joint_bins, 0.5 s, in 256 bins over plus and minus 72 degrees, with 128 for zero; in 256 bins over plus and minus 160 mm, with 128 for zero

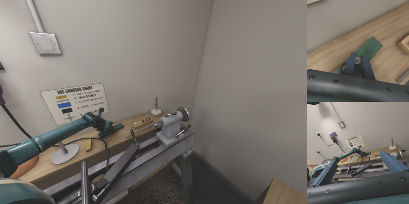R joints 78 43 1 120 -70 88 28, 312 -167 543, 38 90 -20, 89 -41 -18, 110. L joints 33 67 -38 85 -123 48 21, 567 495 38, 64 8 -77, 11 -99 -1, 17. Torso joints 502. Base. Head 18 26. Camera 117 28 512, 86 28 -43, 31 -95 0

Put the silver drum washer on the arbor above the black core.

128 128 128 128 128 128 128 255 121 144 132 147 126 134 151 1 128 128 128 128 128 128
